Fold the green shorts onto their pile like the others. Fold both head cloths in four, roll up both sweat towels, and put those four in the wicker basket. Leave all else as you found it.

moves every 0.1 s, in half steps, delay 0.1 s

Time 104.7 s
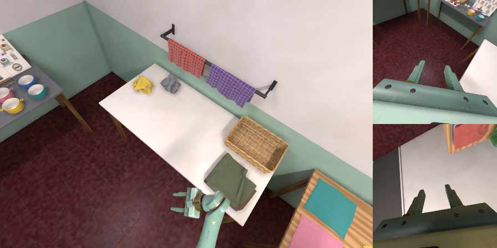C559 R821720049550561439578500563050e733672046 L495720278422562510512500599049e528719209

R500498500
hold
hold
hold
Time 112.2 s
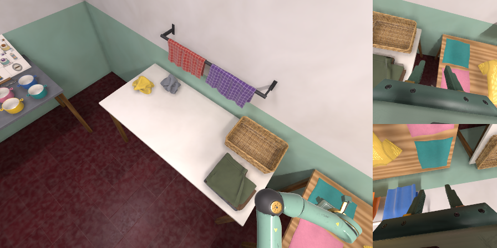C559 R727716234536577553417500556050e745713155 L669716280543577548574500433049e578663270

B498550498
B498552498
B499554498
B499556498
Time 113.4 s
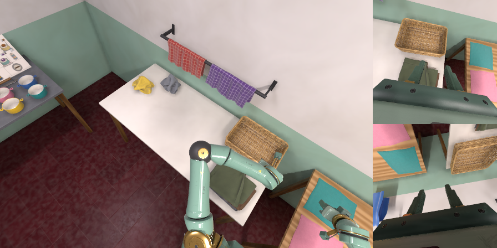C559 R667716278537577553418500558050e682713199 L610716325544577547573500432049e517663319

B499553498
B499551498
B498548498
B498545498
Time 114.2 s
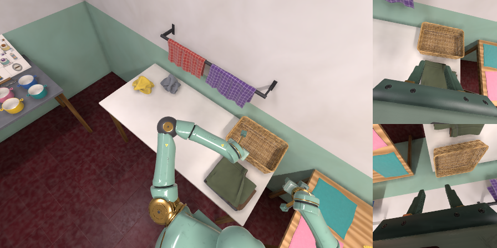C559 R638716301537577552419500558050e653713221 L581716348545577546572500431049e489663341

B499526499
B500521499
B500517499
B499512500
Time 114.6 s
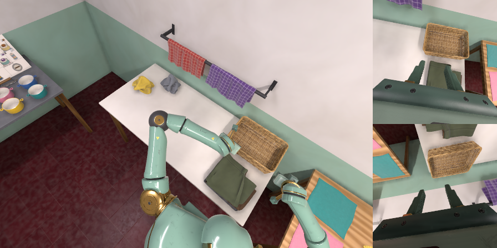C559 R629716307538577552419500559050e642713228 L572716355545577546572499431049e479663350

B499507500
B500504500
B502506500
B506512500
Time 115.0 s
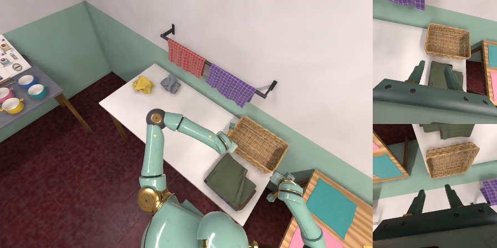C559 R627716308538577552419500559050e641713230 L570716356545576546572500431049e478663351

B509521500
B512529500
B515537500
B518544500
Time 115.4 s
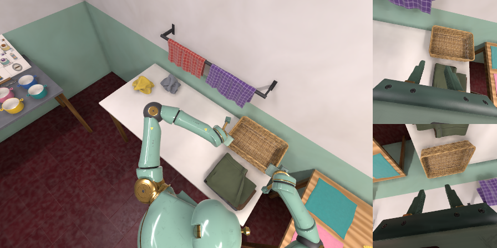C559 R621716321537577552419500559050e634713243 L564716369545576546572500431049e471663364

B520549499
B522554499
B524558500
B525561500
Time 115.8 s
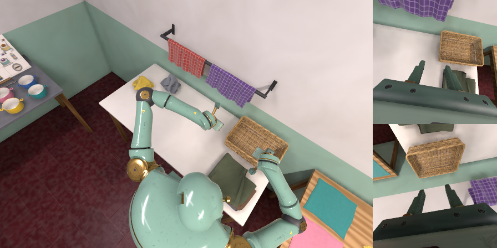C559 R609716344538577552419500559050e622713265 L552716391545576546572500431049e459663387

B525563500
B525563500
B525561500
B525559500
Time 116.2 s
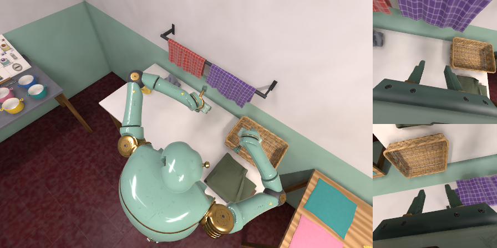C559 R596716367538577552419500559050e612713285 L539716415545577546572500431049e449663406

B523556500
B521552500
B519546500
B516539500
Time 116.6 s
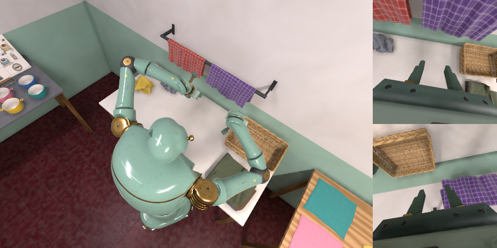C559 R583716393538577552419500559050e597713313 L526716441545577546572499431049e434663435

B513532500
B510524500
B506516500
hold
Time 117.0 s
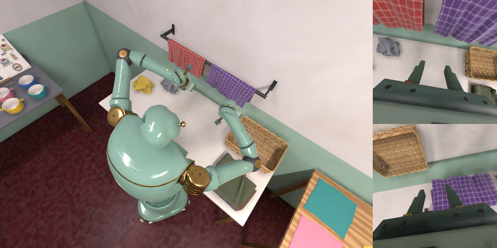C559 R578716403538577552419500559050e592713323 L521716451545577546572499431049e429663444

hold
hold
hold
hold
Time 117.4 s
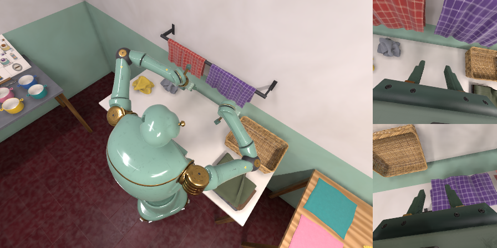C559 R578716403538577552419500559050e591713324 L521716451545577546572500431049e428663446

hold
hold
hold
hold
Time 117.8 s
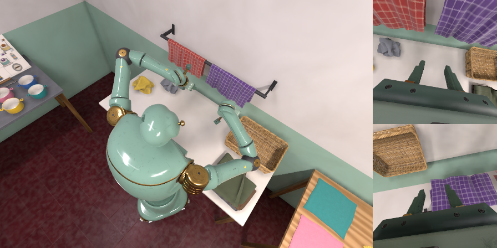C559 R578716403538577552419500559050e591713324 L521716451545577546572500431049e428663446

hold
R498496499e502490496 L498496499e500488496
R499486497e510460485 L499486497e503448477
R499472497e512430477 L499474497e505410460
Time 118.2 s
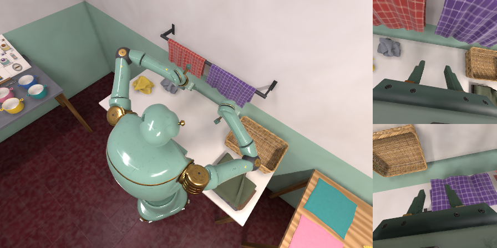C559 R577715403538577552419500559050e592709323 L521715451545577546572499431049e428658444

R499460497e508416475 L496460498e506398454
R499450497e505414478 L496448500e504410462
R498442499e502416483 L497442501e498434477
R500448500e500428487 L500450500e498454490
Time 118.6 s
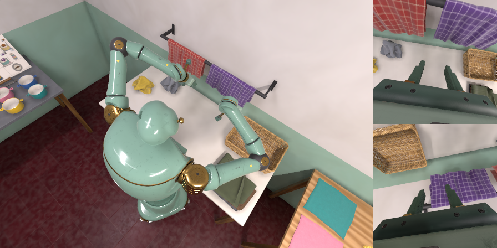C559 R577706403538577552419500559050e593694319 L520706451545576546572500430049e429642437

R500458500e499442488 L500460500500500500500e499464497
R500462500e498448490 L500462500e498464499
R499462497e497450492 L499460497e498464499
R499462497e497450492 L499462497e500464500
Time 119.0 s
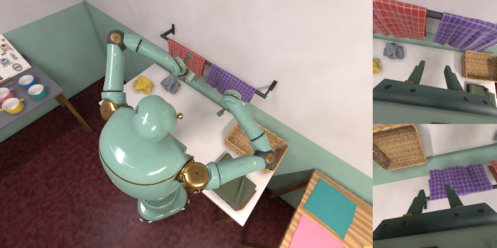C559 R577695403538577552419500559050e592677316 L521695451545576546572500430049e428630435

R500458500e497446492 L500460500e500462500
R500456500e497442492 L500456500e499460497
R500460500e497446492 L500460500e499462497
R500466500e499452493 L500468500e502468501
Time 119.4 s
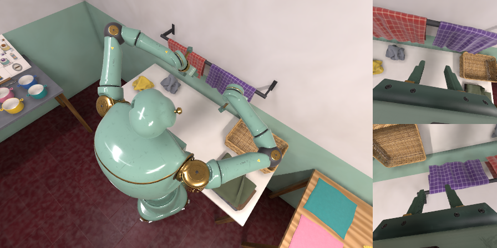C559 R577686403538577552419500559050e592665315 L521686451545576546572500431049e428622435

R500478500e499460493 L500478500e503474504
Re500480496
Re501494498 Le502498501
hold
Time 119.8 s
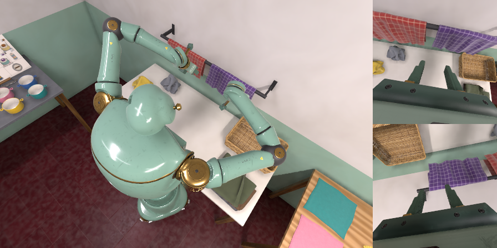C559 R577684403538577552419500559050e592660314 L521684451545576546572500431049e429619435

hold
hold
hold
L495498502500498500500
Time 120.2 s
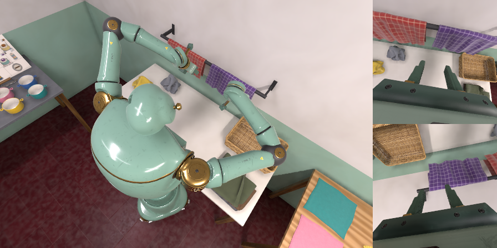C559 R577684403538577552419500559050e592660314 L521684451545576546572500431049e429618435

L487494507498496499500
L479488514497492496500
L469482520495486493500
R498498499 L458478526494482490500e458488490
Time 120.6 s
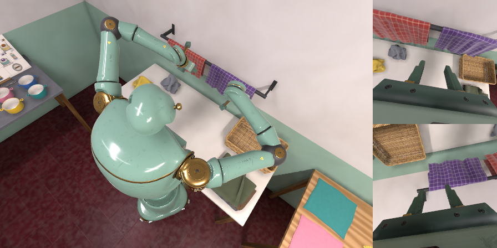C559 R578684403537577552419500559050e592660314 L516681454544576547576496435049e424618435

L448476527492478489500e448486487
L439474527489474486500e437490486
L432474528487470482500e429494484
L427474526481468479500e422500481
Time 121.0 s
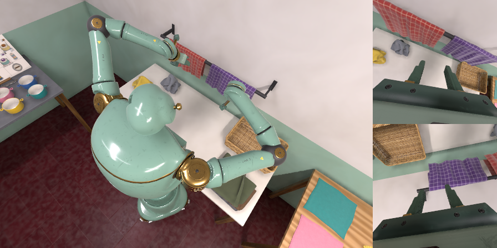C559 R578684403537577552419500559050e592660314 L503676460544575549586482452049e410616432

L425476520479468476500e414508479
L425480511476466472500e411518477
L428486501470466467500e410528475
L435492492466468465500e411542477
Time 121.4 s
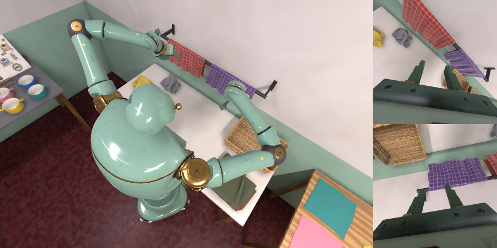C559 R577684403537577552419500559050e592660314 L487672463549574546587455480049e390620427

L446496484464472464500e416554480
L457502478464476464500e424564482
L465506480470484467500e431578485
L474512489478494473500e445586493
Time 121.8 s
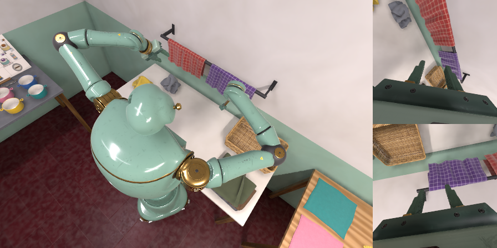C559 R577684403537577552419500559050e592660314 L477672459562569537572431508049e372635423

L482520500491502482500e466588501
L489528512506512492500e480592508
L499538520517522502500e496590516
L512546522527528509500e512586524
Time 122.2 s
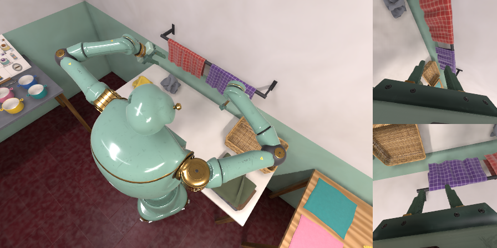C559 R577684403537577552419500559050e592660314 L475678461570564531567426501049e367656425

L525550517535534515500e528586532
L542548510537540519500e542570537
L561540499541544521500e559556543
L571538489544548524500e573544546
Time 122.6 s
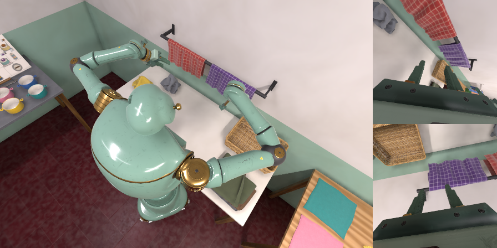C559 R577684403538577552419500559050e592660314 L484689463571565529570441460049e377672433

L579530482547550526500e578530546
L582522474552552526500e581514543
L581514474555554528500e583498540
L576506474558552532500e587484537
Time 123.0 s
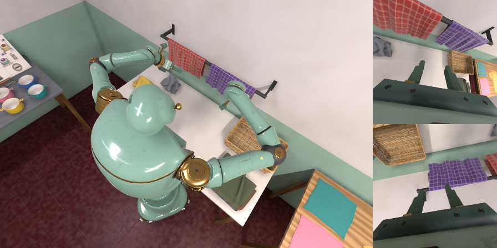C559 R578684403538577552419500559050e592660314 L503694458568568527553480418049e395676443

L572500474560550532500e585474532
L565496477561548531500e579462525
L556492481561544531500e571454518
L547486488558540532500e568450512
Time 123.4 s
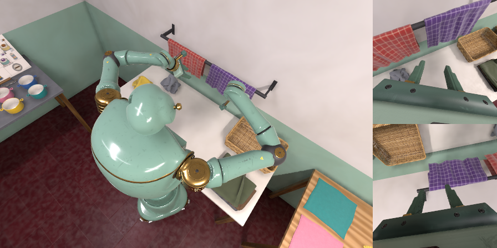C559 R578684403538577552419500559050e592660314 L516694454563570535523526406049e409670448

L540482491556534531500e559448507
L533482497554530530500e555448503
L527478500551526528500e548450498
L521478502545522525500e540456496
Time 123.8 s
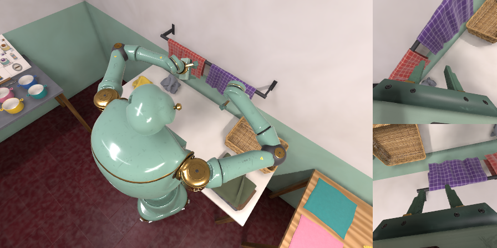C559 R578684403538577552419500559050e592660314 L525690453556565551486568428049e426656449

L516478504538518522500e532460494
L511480505533514519500e526466493
L508482506529510514500e520468492
L507486504520508510500e514476494
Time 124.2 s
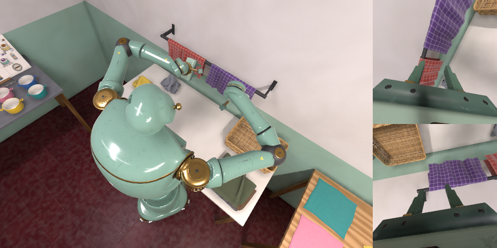C559 R577684403538577552419500559050e592660314 L528686454554559560469580449049e431650448

L504490502512504506500e508488497
Le505494498
L498500499502500501500
hold
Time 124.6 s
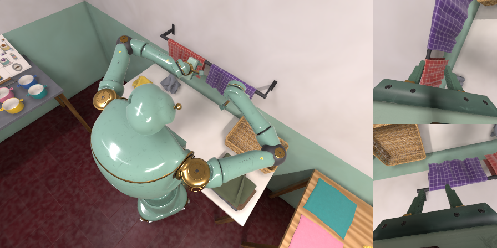C559 R577684403538577552419500559050e592660314 L529685454553556564464583457049e433646447

hold
R502500501499498497500 L503500499
R503502504498496495500 L504500502
R507504508496492491500 L506504505
R512506513492486485500 L511506510
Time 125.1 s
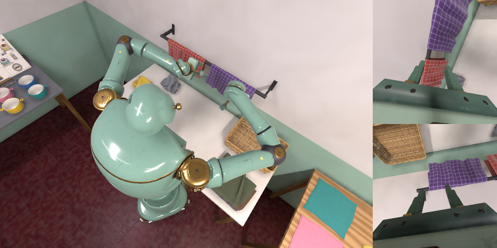C559 R578684404539576552418503557050e592660314 L530685455553556564464583457049e434647447

R516510517490482479500 L516510513
R520510522489480477500 L518510514
R520512522488476474500 L518510514
R520512522488476471500 L520512514501500498500
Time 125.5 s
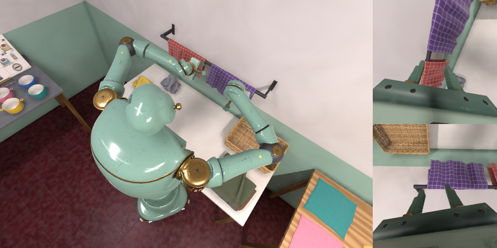C559 R582686408543574552412520544050e591663317 L533687458553556564464583457049e436649447

R522512522488476471500 L520512514
R522512522487476473500 L519512516
R520512522487476473500 L520512514
R520512523488478474497 L520510514
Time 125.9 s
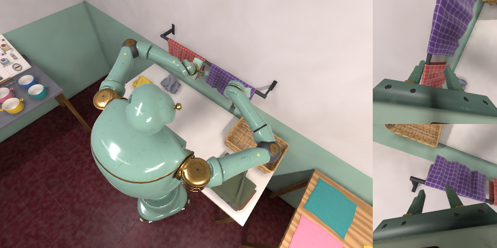C559 R587690413548570553413543523050e590665320 L538690461553555564465583457049e440652447

R521512524488478474500 L520510514501502498500
R522512522488476471500 L520512514503502499497
R520512522488476471500 L519512516
R520512523487476473500 L519512516501500498500
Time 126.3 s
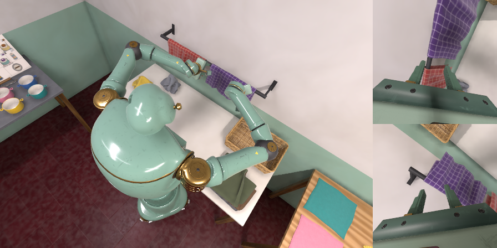C559 R591692418552565555420559505047e589667321 L542693464554555564465584458046e442653447

R520510523488476474500 L520512514
R520510523488476474500 L520512514
R520512523487476473500 L518510514
R520512523487476473500 L518512514
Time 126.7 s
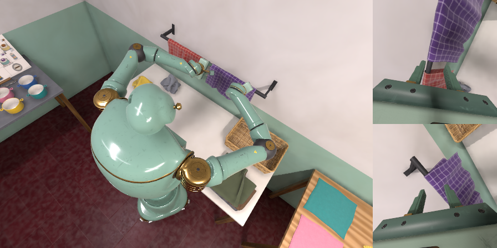C559 R597695424554560559436575482047e588669323 L547696468554554564465584458046e447656446

R520510523488476474500 L519512516503500499500
R519510521490478475497 L518510514
R514510516491482478500 L515508510
R511508514491484482500 L512506508e513500496
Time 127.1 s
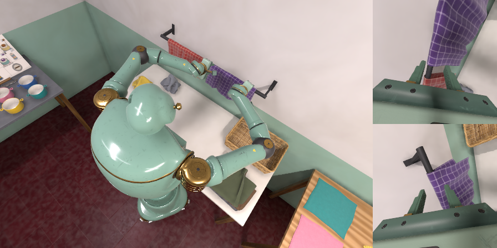C559 R601698429555555563457583466044e588670324 L551699472554554565465584459046e450659445

R506504510495490488500 L508504506e511498496
R504500504498494495500e501494498 L504502504
R502498501499498497500
hold
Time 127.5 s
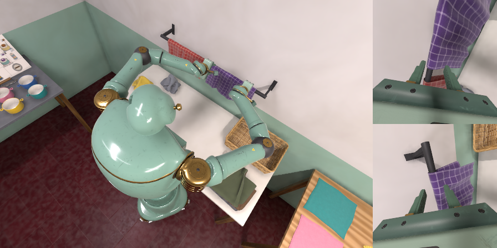C559 R603699431555553565466585460044e588669325 L553700473554553565465585459046e452658444

R498502499
hold
hold
hold
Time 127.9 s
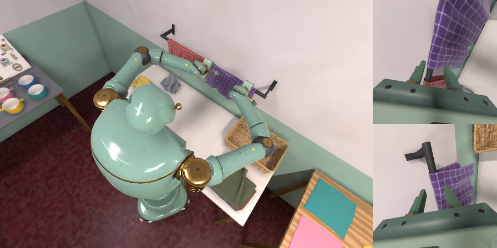C559 R603700431555553565466585460044e587669325 L553700473554553565465585459046e452658444

hold
L496496498
hold
hold
hold
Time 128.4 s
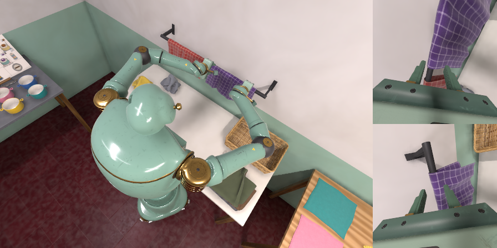C559 R603699431555553565466585460044e588669325 L553700473555553565465585459046e451658444

R499500497504500497500 L501496498497500501500
R499504497508500493500 L503492499493500505500
R501508498515500488500 L504490502488500510500
R503512499520500483500 L506490505484500514500
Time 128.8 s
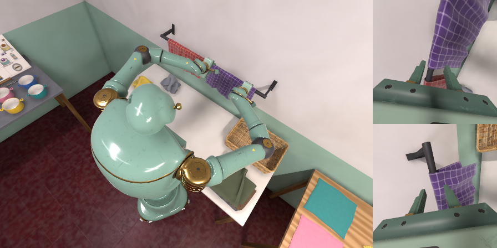C559 R603701431557546568470589465044e588672324 L553698473552559562462581455046e453656443

R503512499523500480500 L510494507481500515500
R502512501524500479500 L511498510480500517500
R503512504524500479500 L510502512480500517500
R506512505524500479500 L512508513481500515500
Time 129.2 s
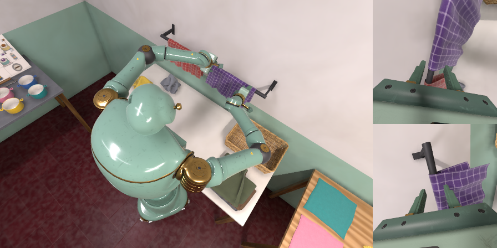C559 R604703432562527573483596479044e587678322 L556698475545572553454570445046e457654441

R512510515522498482500 L514518516485500512500
R520508526519498485500 L515526519488500510500
R524504528 L514528516493500505500
R520502523502500496500e492496521 L510522512
